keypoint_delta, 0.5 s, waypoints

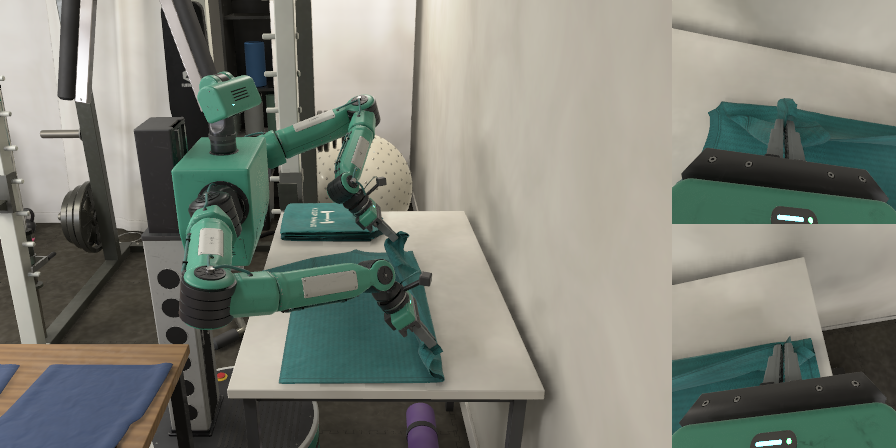R 196 779 1152, 61 79 -1, -2 1 -100, 4. L 152 723 1606, 69 72 -1, -2 1 -100, 4. Base. Camera 1657, -1 39 92, 100 2 0

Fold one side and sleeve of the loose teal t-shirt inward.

R468534501530474494531473503 L452559502524472505524472496
